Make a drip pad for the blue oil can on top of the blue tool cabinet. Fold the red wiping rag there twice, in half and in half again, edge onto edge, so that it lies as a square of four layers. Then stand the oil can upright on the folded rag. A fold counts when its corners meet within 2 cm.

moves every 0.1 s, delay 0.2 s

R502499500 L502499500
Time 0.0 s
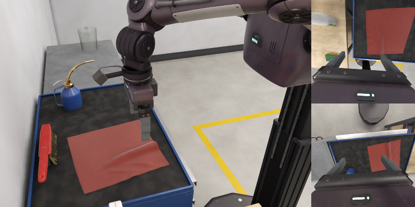C533 R486591481500600500530500405110e528511543 L487608393500600500470500596110e557521369

hold
R501499501
R499497503500500501500
R497495506499500502500
R496494508e504498503
R496494510499499502500e506496503
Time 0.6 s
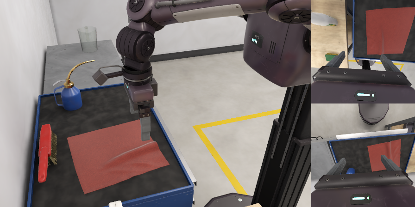C533 R484590482499600499530500405110e528511544 L487608393500600500470500596110e557521369

R495492512498499503500e508496506
R493491515498499503500e509497508
R493490517498499503500e510497509
R492489518497499504500e511498511
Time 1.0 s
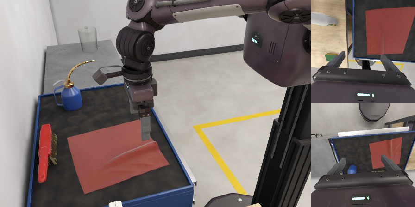C533 R481587488495600497532498405110e533509548 L487608393500600500470500596110e557521369

R492488520497499504500e513498512
R493488522497498505500e514499513
R493487522496498505500e515501515
R494487523495497505500e516502515
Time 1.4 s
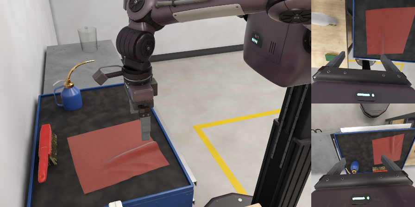C533 R477582497489599492534496406110e540509555 L487608393500600500470500596110e557521369

R494488524495497505500e517503516
R495489523495496506500e517505516
R496491522494495506500e518508517
R497492521493495506500e518511517
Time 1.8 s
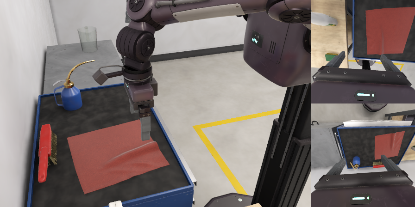C533 R474577507482597483539491409110e548511564 L487608393500600500470500596110e557521369

R497493519493494507500e517513517
R498494517493493508500e516515517
R499496514492493508500e514518517
R499498510492491508500e512520516
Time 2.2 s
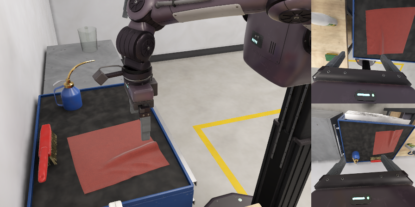C533 R471574516475592470549485414110e557518572 L487608393500600500470500596110e557521369

R499500505492490509500e509522514
R499501501492489509500e507524513
R499501496491488510500
R498500490491487511500
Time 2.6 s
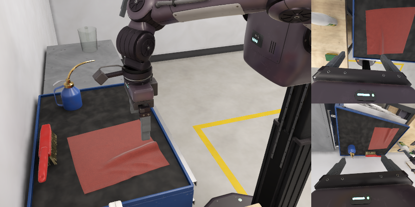C533 R470574519469583454564482425110e563529580 L487608393500600500470500596110e557521369

R498500485492486512500
R499500480492485513500e495524504
R500500475492484513500e490528503
R501502471493485511500e484530501
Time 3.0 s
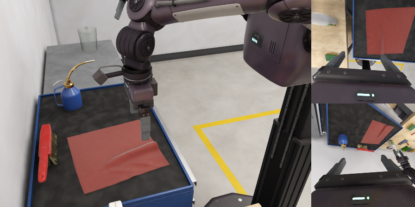C533 R468575513467570436581486443110e563540583 L487608393500600500470500596110e557521369

R502507468493486507500e479529499
R505513466494487503500e475526496
R508517463495487500500e472525492
R511517459497486498500e469522489
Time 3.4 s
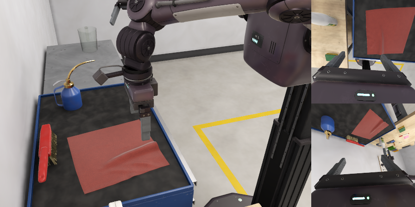C533 R469578500476559423593491464110e556552583 L487608393500600500470500596110e557521369

R513517458499486498500e467517485 L502500499
R515513456500485500500e467509484
R517514458502485500500e467503482
R517512462504485501500e468498480
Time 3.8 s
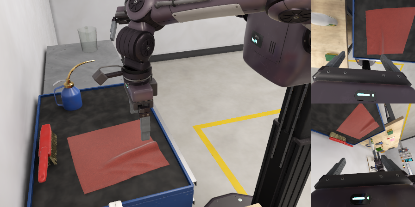C533 R473586481495557418598488486110e543559578 L487608393500600500470500596110e557521369

R518512466506485501500e468493479
R518511470507485502500e470489478
R516510475508486503500e474484476
R515511480510487504500e476481477
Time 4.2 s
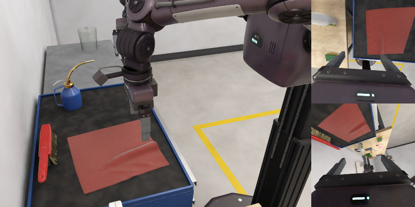C533 R480591466513563424599490509110e530556569 L487608393500600500470500596110e557521369

R513510486511488505500e479480476
R510510491511489505500e483476477
R507509496511490505500e487473479
R505507501512491506500e490473480
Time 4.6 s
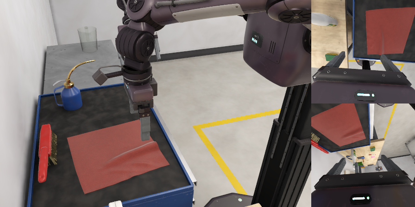C533 R485597459521576438596494526110e522546560 L487608393500600500470500596110e557521369

R502506504512493506500e492474479
R499505507512494506500e494474480
R497503511512495506500e497474481
R495501513511496506500e499475483
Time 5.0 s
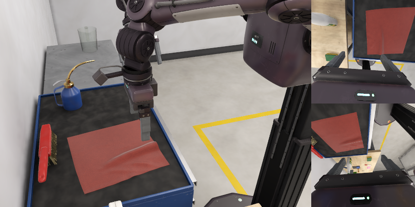C533 R486600461521587455593497537110e519535552 L487608393500600500470500596110e557521369

R495499514510497505500e500478484
R494497515510497505500e501479484
R493497515509498505500e502480485
R493496514508499505500e503482487
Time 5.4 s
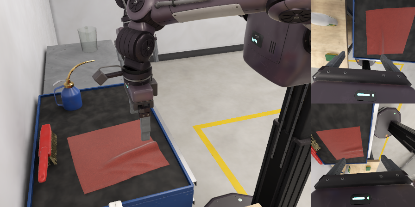C533 R482600468515595471591498541110e520525547 L487609393500600500470500596110e557521369

R494495513508499505500e503485488
R495495512507500504500e503487489
R496495510505500503500e502489491
R497496509504500502500e502491492
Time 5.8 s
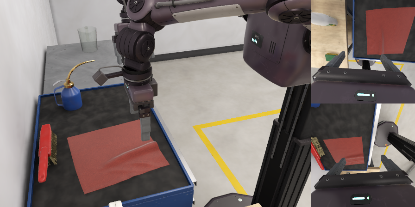C533 R479598474509598482591499542110e523518543 L487609393500600500470500596110e557521369

R498497507503500502500
R499497504502500502500
R501498502
hold
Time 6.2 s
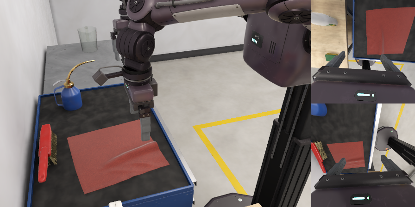C533 R477597477506599487591500542110e524515542 L487608393500600500470500596110e557521369

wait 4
R503499499
hold
hold
R502499500
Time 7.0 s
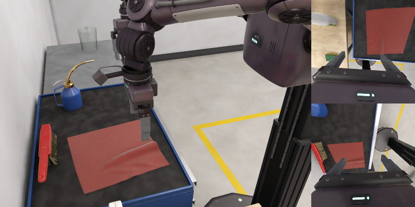C533 R478597477506599487591500542110e524515542 L487608393500600500470500596110e557521369

hold
R502500500 L502501500
R502505500e498505495 L502505500e497507502
R501512499e498512494 L502511499e498514502
R501517499e498519495 L501518499e498520503
R501522499e497522496 L501523499e497524502
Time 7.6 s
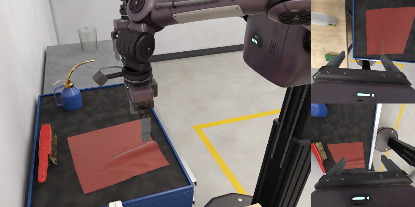C533 R478600477506599487591500542110e524517542 L487611393500600500470500596110e557523368

R502525500e496523496 L501525500e496525501
R502523500e496522496 L502522500e497523501
R502519500500500500500e497521496 L502519500e498522502
R502518500e498520496 L502519500e498522503
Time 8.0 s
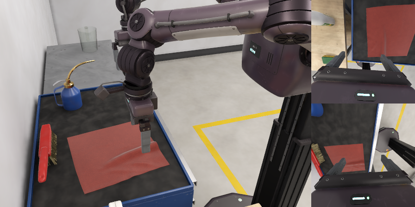C533 R478609477506599487591500542110e524527542 L487621393500600500470500596110e557533368

R502520499e498521496 L502520500e497522502
R502520499e497521496 L502520500e497522502
R501518500e498520496 L501519499e498521502
R501518500e498520496 L501519499e498521503
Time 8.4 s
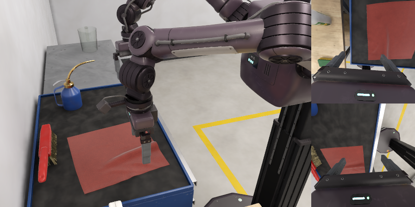C533 R478618477506599487591500542110e524536542 L487630393500600500470500596110e557542368

R502519500e498520496 L502519500e498522502
R502519500e498520496 L502519500e498522502
R502516500e498520496 L502517500e498520503
R501512499e499517496 L501512500e499517504
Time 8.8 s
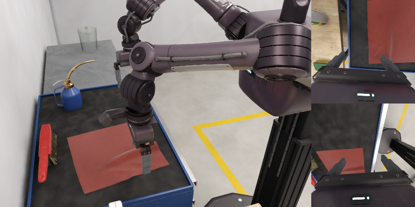C533 R478627477506599487591500542110e524545542 L487639393500600500470500596110e557551368

R501505499e499509495 L501505500e498511503
Le498504502
R502499500
hold
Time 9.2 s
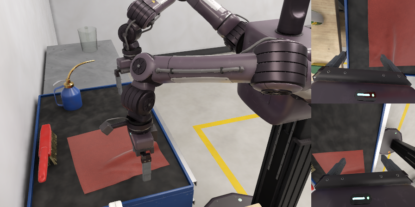C533 R477631477506599487591500542110e524549542 L487643393500600500471500596110e557556369

L502501499
R501500500500500500496 L502501499500500500495
R501500499 L503500501500503501500
R502501498501500500488 L504500503501506501484
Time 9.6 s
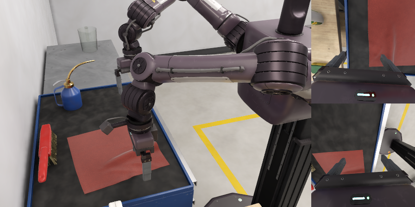C533 R478631477506599487591500542110e524549542 L487643393500600500470500596110e557556369

R503502497 L505499504501510502500
R503503496501500501492 L506500505501514502488
R503504495501500501500 L508500507501517502500
R503504495501500501491 L508501508501518503489
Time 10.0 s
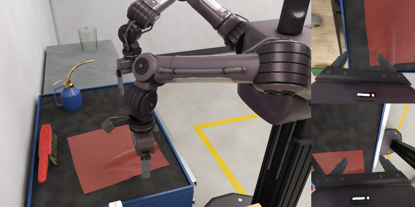C533 R478632476506599488591500542092e524549541 L488643394498600501482499598087e559555367

R502504496501500501500 L508501508501517503500
R502504495501500501491 L508501508501517502489e505496498
R502504495501500500500 L508500508502518503500
R503504496501500500491 L508500507502518503489
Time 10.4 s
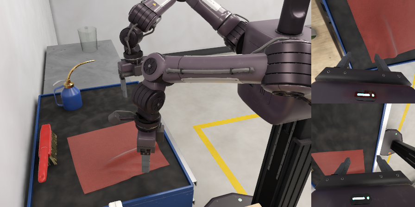C533 R478634474504599490591500542074e523550539 L491644398495600503509497600065e562553364

R503504495502500501500 L508501508501517502500
R503504495502500501491 L508501508501517502488
R502504496 L508501508501518503500
R502505496501500501490 L508501508501518503490
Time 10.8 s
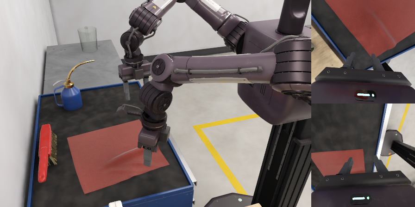C533 R479636472504600492591500542056e521550536 L494645401493599507536496593042e564552362

R503505496 L508501508501517503500e503497500
R503505496501500501489 L508501508502517502500
R503506496502500501500 L508501508502518502500
R502506495502500501495 L508502508501517503500
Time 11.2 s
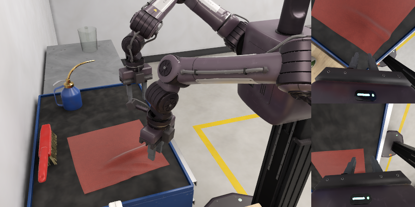C533 R479639470503600494591500542037e520550534 L497645405491599511560497580027e567551361

R502506495 L508502507501517503500
R503507496501500501500 L508502508501518502500
R503507497502500501500 L508502508501517502500
R502508496502500501500 L508502508501517503500
